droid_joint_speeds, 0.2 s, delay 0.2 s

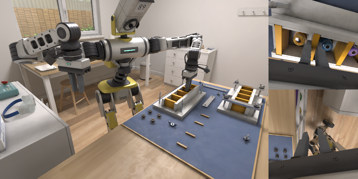R joints 121 81 -98 119 -74 108 92, 330 -350 201, 0 0 -100, -78 -62 0, 22. L joints 110 70 -114 126 -88 82 73, 346 275 66, -1 0 -100, 32 -95 0, 11. Torso joints 370. Base. Camera 904 -432 452, -78 46 -42, 50 86 1

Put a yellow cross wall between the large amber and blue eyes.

[0.00, 0.00, 0.00, 0.00, 0.00, 0.00, 0.00, 0.80, 0.00, 0.00, 0.00, 0.00, 0.00, 0.00, 0.00, 0.80, 0.000, 0.000, 0.000, 0.00]
